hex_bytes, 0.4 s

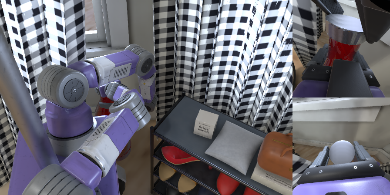R -203 919 971, -38 53 76, 90 0 44, 76. L -208 1007 973, -93 20 32, 32 -5 95, 81. Camera 1479, -1 72 70, 100 1 0

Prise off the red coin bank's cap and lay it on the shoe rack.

85E7C17BD7EC8127DD4B88008008008008008003C7
